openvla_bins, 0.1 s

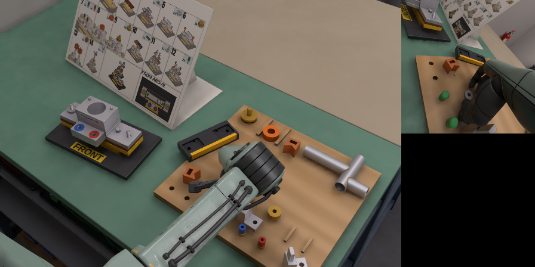R 63 125 986, 0 69 73, -4 -73 69, 18, tips 22 30 129, 23 83 130, 8 52 89, -14 48 80. Base. Camera 819, -1 -69 -73

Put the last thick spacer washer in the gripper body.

128 128 128 128 128 128 41 128 129 128 128 128 128 128 128 128 128 128 128 128 128 128
